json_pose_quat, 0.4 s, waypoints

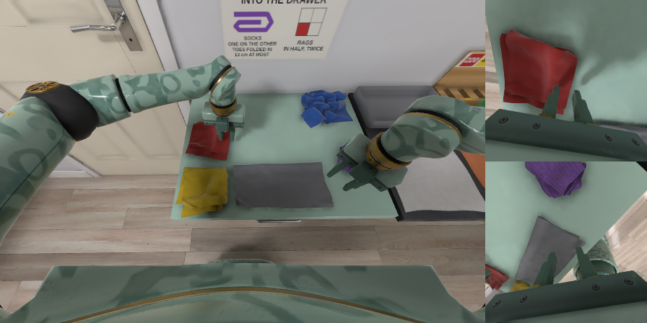R 356 -242 853, 4 16 -99, -70 -70 -15, 38. L 531 51 798, -1 2 -100, -10 -100 -1, 25. Base. Head 0 60. Camera 168 0 1271, 50 0 -87, 0 -100 0
{"right": {"position": [0.356, -0.242, 0.853], "rotation": [0.084, -0.923, 0.376, 0.011], "gripper": 0.038}, "left": {"position": [0.531, 0.051, 0.798], "rotation": [0.007, -0.999, 0.049, 0.003], "gripper": 0.025}, "base": [0.000, 0.000, 0.000], "head": [-0.001, 1.052]}

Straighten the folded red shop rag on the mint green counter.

{"right": {"position": [0.356, -0.243, 0.853]}, "left": {"position": [0.532, 0.051, 0.775], "rotation": [0.051, -0.998, 0.048, 0.005]}, "head": [-0.001, 1.053]}
